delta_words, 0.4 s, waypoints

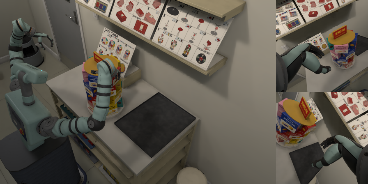R -127 881 1004, 0 100 0, 37 0 93, 61, tips 13 3 105, 18 76 106, 3 76 106. L -587 860 1325, 28 91 -29, -74 2 -67, 40, tips 13 -13 104, 17 -65 105, 3 -66 105. Base. Camera 1417, 1 69 72, 100 -1 0

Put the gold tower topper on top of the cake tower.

R right 2 down 1 open 1t500500500i500500500m500500500 L left 5 tipaway 0 open 1t500500500i500500500m500501500 B500501500
